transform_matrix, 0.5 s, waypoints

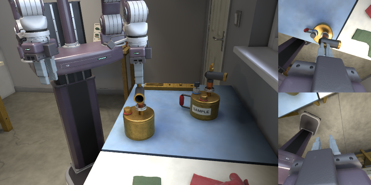R 325 -211 274, 1 0 -100, 57 -82 1, 30. L 466 56 236, 0 0 -100, 79 -61 0, 7. Base. Camera 997 -321 486, -74 52 -42, 59 80 -5
right matrix: 0.821 0.571 0.007 0.325 0.571 -0.821 -0.002 -0.211 0.004 0.005 -1.000 0.274; gripper: 0.030
left matrix: 0.612 0.791 -0.004 0.466 0.791 -0.612 -0.003 0.056 -0.005 -0.001 -1.000 0.236; gripper: 0.007
base: 0.000 0.000 0.000

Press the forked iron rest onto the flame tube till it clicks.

right matrix: 0.821 0.571 0.006 0.324 0.571 -0.821 -0.001 -0.211 0.004 0.005 -1.000 0.274
left matrix: 0.612 0.791 -0.006 0.465 0.791 -0.612 -0.004 0.056 -0.007 -0.003 -1.000 0.220; gripper: 0.000
